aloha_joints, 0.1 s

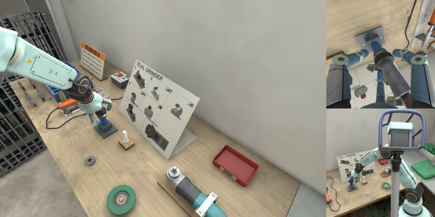R joints -32 29 101 4 17 -18, 487 341 128, 31 30 -90, 64 64 43, 65, tips 0 -40 147, 35 20 147, -35 20 147. Torso joints 249. Base. Camera 277 -270 664, 54 53 -66, 71 -70 1
[-0.553, 0.513, 1.761, 0.071, 0.302, -0.318, 0.45, 0.000, -0.040, 0.147, 0.035, 0.020, 0.147, -0.035, 0.020, 0.147, 0.249, 0.000, 0.000, 0.000]

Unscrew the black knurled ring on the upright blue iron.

[-0.610, 0.514, 1.765, -0.360, 0.314, 0.365, 0.45, 0.000, -0.040, 0.147, 0.035, 0.020, 0.147, -0.035, 0.021, 0.147, 0.249, 0.000, 0.000, 0.000]
